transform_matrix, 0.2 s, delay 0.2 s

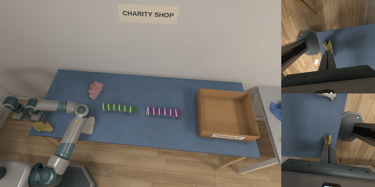R 467 37 950, -10 12 -99, -99 0 10, 3. L 466 136 949, -10 -12 -99, 99 -1 -10, 3. Base. Camera 3 -807 2245, 53 7 -85, 10 -99 -2
right matrix: -0.015 -0.995 -0.101 0.467 -0.992 0.002 0.124 0.037 -0.123 0.102 -0.987 0.950; gripper: 0.003
left matrix: -0.006 0.995 -0.101 0.466 0.992 -0.006 -0.122 0.136 -0.122 -0.101 -0.987 0.949; gripper: 0.003
base: 0.000 0.000 0.000

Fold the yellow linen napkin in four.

right matrix: -0.027 -0.979 -0.201 0.502 -0.992 0.001 0.127 0.037 -0.124 0.202 -0.971 0.922; gripper: 0.000
left matrix: -0.019 0.979 -0.201 0.501 0.993 -0.006 -0.121 0.137 -0.120 -0.202 -0.972 0.921; gripper: 0.000
